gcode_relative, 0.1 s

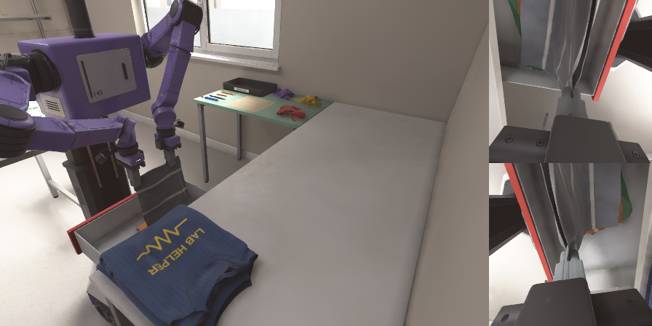R 256 -93 863, -1 0 -100, 99 -13 -1, 3. L 276 70 867, -1 0 -100, -99 12 1, 3. Base. Camera 982 -617 1416, -41 76 -50, 88 48 0

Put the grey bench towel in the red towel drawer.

T1 G91 G1 X-7.5 Y1.2 Z-8.4 A0.3 B0.5 C-0.1 S5.6
T2 G91 G1 X-7.3 Y1.2 Z-8.0 A-0.2 B0.2 C0.1 S2.7
